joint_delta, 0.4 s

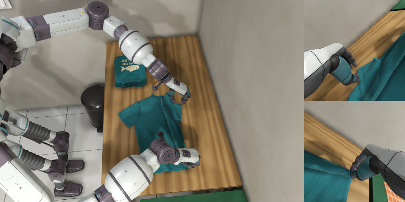R joints 72 43 -54 88 35 -61 42, 861 -271 55, 6 0 -100, 100 -1 6, 0, tips 22 49 154, 31 66 155, 6 62 153. L joints 102 35 -98 84 51 -46 53, 868 99 62, 2 -1 -100, -97 25 -2, 29, tips 22 -33 153, 30 -83 155, 6 -82 154. Torso joints 472. Base. Camera 684 -688 1181, 2 58 -81, 100 -9 -3

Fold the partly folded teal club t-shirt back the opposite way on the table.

R499500500499500501500500t505541480i498473487m501490495 L498490492488498508505499t500500501i500499500m499499500 B500500500
